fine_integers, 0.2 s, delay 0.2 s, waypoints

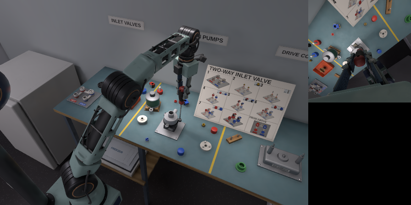R 556 -180 248, 0 1 -100, -47 -88 -1, 31. Base. Camera -159 -410 868, 65 35 -68, 45 -89 -2
55608,-18005,24817,-30415,7593,-40,3065,0,0,0

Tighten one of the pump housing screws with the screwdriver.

55541,-18004,24156,-30686,6097,-76,10,-50,-8,0
